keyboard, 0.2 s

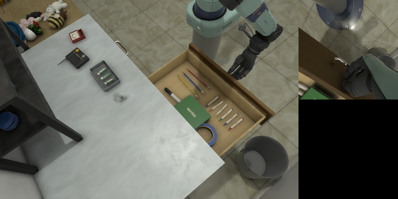R 277 853 532, -74 38 -56, 30 93 23, 5, tips 15 38 123, 21 58 125, 4 58 125, -12 59 121, -28 61 109. Camera 940, -11 89 44, 99 12 0

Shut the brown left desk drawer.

> a32 s25 z3
